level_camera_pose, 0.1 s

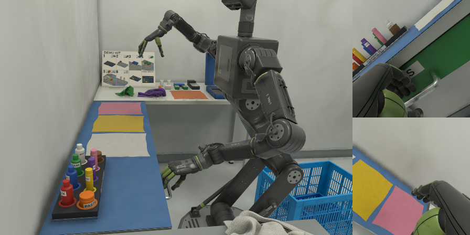R -125 180 1589, 0 100 0, -99 0 -17, 96, tips 15 -12 123, 21 106 124, 4 106 125, -13 107 122, -28 104 102. L -2 601 969, -41 91 -8, 90 42 15, 31, tips 15 -24 124, 21 -69 125, 4 -70 125, -12 -70 122, -28 -73 109. Base. Camera 1321, 2 32 95, 100 -5 0
R469545647500600500401500483096t500500500i500500500m500500500r500500500l500500500 L500650492459591492590542515031t500500500i500500500m500500500r500500500l500500500 B500500500

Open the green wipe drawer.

L499652492459591492590541515031t500501500m500499500
